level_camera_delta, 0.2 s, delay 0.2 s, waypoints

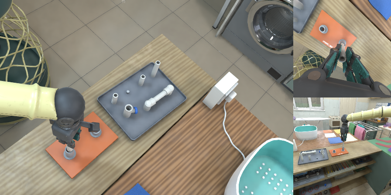R -60 928 327, 0 100 0, -40 0 -91, 16. Camera 1103, 17 87 46, 98 -19 0

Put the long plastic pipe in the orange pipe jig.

R500518500500500500485
